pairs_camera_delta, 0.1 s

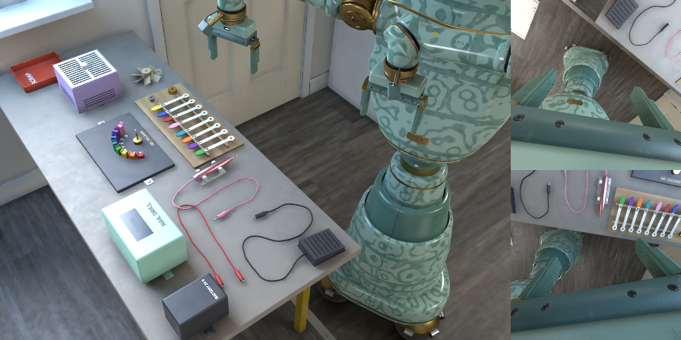R -55 -275 1401, 0 70 72, -85 -37 37, 110. L 300 -116 1243, 1 70 72, -85 -37 37, 110. Base. Camera 1188, 0 -70 -72

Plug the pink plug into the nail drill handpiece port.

R: position x=+1 y=+0 z=-1 | L: position x=+1 y=+1 z=+0 | base forward=+24 left=-12 turn_left=-0.1
